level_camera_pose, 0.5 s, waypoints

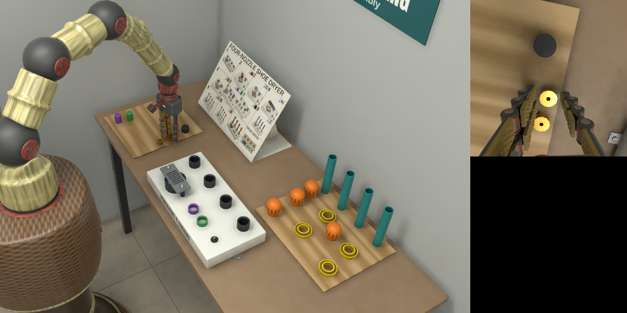R -198 1355 1553, -1 100 -1, 72 0 -69, 36. Base. Camera 2144, 3 69 73, 100 -4 0
R451839638499600499572500431036 B500500500

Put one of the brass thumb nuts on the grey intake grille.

R451840638499600500572500431023
